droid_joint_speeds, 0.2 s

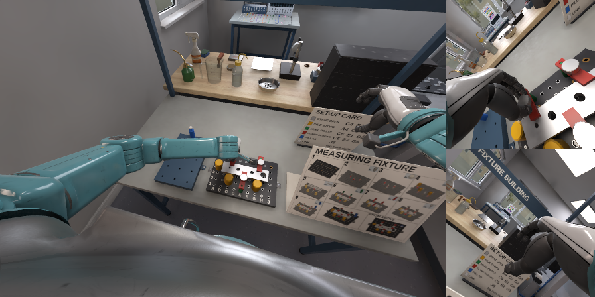R joints 42 63 -39 134 17 -69 62, 501 -269 384, 56 0 -83, 83 0 56, 65, tips 15 6 125, 24 87 125, 7 87 126. L joints 51 22 -80 96 16 -78 78, 471 64 99, 0 0 -100, -100 -4 0, 22, tips 16 -28 124, 24 -64 125, 7 -65 125. Torso joints 472. Base. Head 14 53. Camera 97 18 660, 58 15 -80, 25 -97 0

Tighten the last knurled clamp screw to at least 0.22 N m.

[-0.01, 0.00, 0.00, 0.00, -0.01, 0.01, 0.01, 0.31, 0.000, 0.000, 0.000, 0.000, 0.000, 0.000, 0.000, 0.000, 0.000, 0.39, 0.49, -0.36, -0.03, 0.98, 1.59, -1.89, 0.93, 0.000, 0.000, 0.000, 0.000, 0.000, 0.000, 0.000, 0.000, 0.000, 0.003, 0.000, 0.000, 0.00, 0.00, 0.00]
